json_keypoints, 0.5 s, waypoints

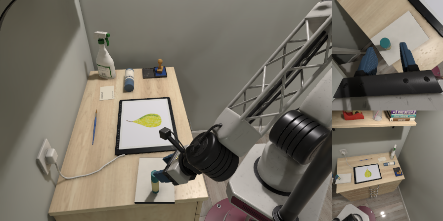R 293 443 143, 68 12 -72, 21 -98 3, 48. Camera 29 765 712, 49 -60 -64, -78 -63 0
{"arm": {"points": [211.4, 429.0, 229.7, 285.9, 476.6, 141.7, 300.0, 410.1, 143.9]}}

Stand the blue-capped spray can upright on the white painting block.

{"arm": {"points": [278.5, 391.2, 285.9, 326.4, 443.9, 177.2, 371.8, 358.2, 201.6]}}
